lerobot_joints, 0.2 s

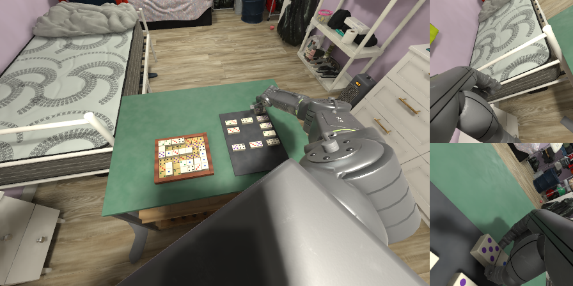R joints 34 58 -55 50 45 -31 33, 504 -609 757, -10 -17 -98, 89 -46 -1, 14, tips 13 20 104, 12 57 105, 6 36 58, -8 34 52, -18 33 47. L joints -55 89 75 125 80 -76 36, 434 364 1134, 0 0 -100, -100 0 0, 81, tips 13 10 103, 18 -89 104, 3 -90 105, -11 -90 102, -24 -88 86. Torso joints 760. Base. Head -35 57. Camera 111 -40 1417, 45 -31 -84, -57 -82 0
{"right_j1.pos": 34.4, "right_j2.pos": 57.8, "right_j3.pos": -54.9, "right_j4.pos": 49.7, "right_j5.pos": 45.4, "right_j6.pos": -31.3, "right_j7.pos": 33.1, "right_grip.pos": 17, "right_thumb_x.pos": 12.7, "right_thumb_y.pos": 20.4, "right_thumb_z.pos": 104.0, "right_index_x.pos": 12.3, "right_index_y.pos": 57.1, "right_index_z.pos": 104.9, "right_middle_x.pos": 5.6, "right_middle_y.pos": 36.4, "right_middle_z.pos": 58.3, "right_ring_x.pos": -8.2, "right_ring_y.pos": 33.8, "right_ring_z.pos": 52.3, "right_little_x.pos": -17.7, "right_little_y.pos": 33.2, "right_little_z.pos": 46.8, "left_j1.pos": -55.3, "left_j2.pos": 88.9, "left_j3.pos": 74.7, "left_j4.pos": 125.5, "left_j5.pos": 79.6, "left_j6.pos": -75.7, "left_j7.pos": 35.7, "left_grip.pos": 100, "left_thumb_x.pos": 12.7, "left_thumb_y.pos": 10.4, "left_thumb_z.pos": 103.3, "left_index_x.pos": 17.7, "left_index_y.pos": -89.0, "left_index_z.pos": 104.2, "left_middle_x.pos": 3.4, "left_middle_y.pos": -89.5, "left_middle_z.pos": 105.2, "left_ring_x.pos": -10.5, "left_ring_y.pos": -90.1, "left_ring_z.pos": 102.1, "left_little_x.pos": -23.7, "left_little_y.pos": -87.9, "left_little_z.pos": 85.7, "t1.pos": 759.8, "forward.pos": 0.0, "left.pos": 0.0, "turn_left.pos": 0.0, "pan.pos": -34.7, "tilt.pos": 56.9}

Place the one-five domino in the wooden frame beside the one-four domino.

{"right_j1.pos": 32.4, "right_j2.pos": 64.2, "right_j3.pos": -54.4, "right_j4.pos": 62.7, "right_j5.pos": 44.7, "right_j6.pos": -34.1, "right_j7.pos": 34.7, "right_grip.pos": 0, "right_thumb_x.pos": 13.5, "right_thumb_y.pos": 31.0, "right_thumb_z.pos": 101.4, "right_index_x.pos": 13.8, "right_index_y.pos": 46.4, "right_index_z.pos": 101.9, "right_middle_x.pos": 5.6, "right_middle_y.pos": 36.4, "right_middle_z.pos": 55.7, "right_ring_x.pos": -8.2, "right_ring_y.pos": 33.8, "right_ring_z.pos": 50.9, "right_little_x.pos": -17.6, "right_little_y.pos": 33.2, "right_little_z.pos": 45.2, "left_j1.pos": -55.3, "left_j2.pos": 88.9, "left_j3.pos": 74.7, "left_j4.pos": 125.5, "left_j5.pos": 79.6, "left_j6.pos": -75.7, "left_j7.pos": 35.7, "left_grip.pos": 100, "left_thumb_x.pos": 12.7, "left_thumb_y.pos": 10.4, "left_thumb_z.pos": 103.3, "left_index_x.pos": 17.7, "left_index_y.pos": -89.0, "left_index_z.pos": 104.2, "left_middle_x.pos": 3.4, "left_middle_y.pos": -89.5, "left_middle_z.pos": 105.2, "left_ring_x.pos": -10.5, "left_ring_y.pos": -90.1, "left_ring_z.pos": 102.1, "left_little_x.pos": -23.7, "left_little_y.pos": -87.9, "left_little_z.pos": 85.7, "t1.pos": 759.8, "forward.pos": 0.0, "left.pos": 0.1, "turn_left.pos": 0.0, "pan.pos": -34.7, "tilt.pos": 56.9}
